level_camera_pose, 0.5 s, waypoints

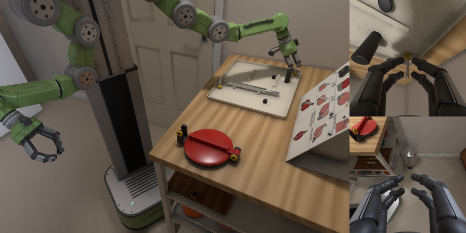R -439 560 514, 65 71 -27, -43 6 -90, 13, tips 18 -15 147, 18 15 147, -18 15 146, -18 -15 146. L 572 611 1087, 48 88 -4, 9 0 100, 15, tips 19 15 147, 18 -15 146, -18 -16 146, -18 15 147. Base. Camera 671, -5 64 77, 100 7 0
R390640379565571473457506410013t500500500i500500500m500500500r500500500 L643653522548588496509500600015t500500500i500500500m500500500r500500500 B500500500

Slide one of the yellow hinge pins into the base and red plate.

R390640378565571473457506410013 L642661522548588495510500599015t500501500i500499501m500500501
